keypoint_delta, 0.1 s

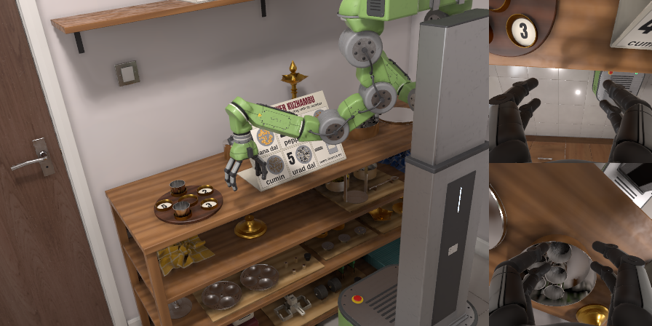R 507 781 1930, 0 100 -1, -40 -1 -92, 66, tips 18 -41 146, 18 42 147, -18 41 147, -18 -41 147. L -64 762 1396, 0 100 -1, 85 0 53, 99, tips 18 58 147, 18 -58 147, -18 -58 146, -18 58 146. Base. Camera 883, -4 45 89, 100 9 0

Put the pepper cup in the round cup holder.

R508513518512498503489500505t500500500i500500500m500501499r500499499 L500500500504500502496500497t500500500i500500500m500500500r500500500 B500500500
